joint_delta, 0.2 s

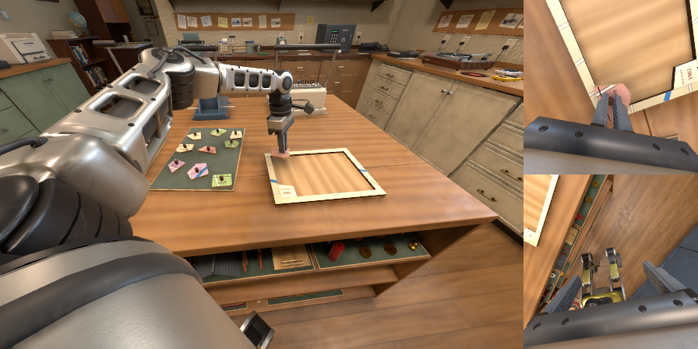R joints 152 40 -109 108 -40 99 -116, 306 -153 331, 0 0 -100, 0 -100 0, 110. L joints 104 41 -117 61 116 -76 116, 564 318 65, 2 -14 -99, -98 -20 1, 10. Torso joints 297. Base. Head 38 41. Camera 106 52 398, 59 47 -66, 62 -78 0

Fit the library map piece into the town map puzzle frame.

L498500500500499503502490 B500500500
